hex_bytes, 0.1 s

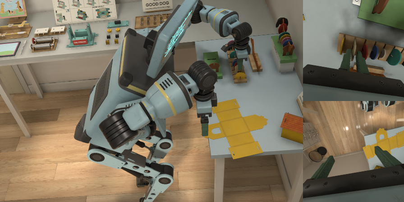R 70 941 815, 0 100 0, 2 0 100, 110. L 307 1196 1375, 1 100 0, 0 0 100, 16. Base. Camera 1268, -9 71 70, 99 12 0

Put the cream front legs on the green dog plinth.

800800800800800800000800800800800800800DBC800800800
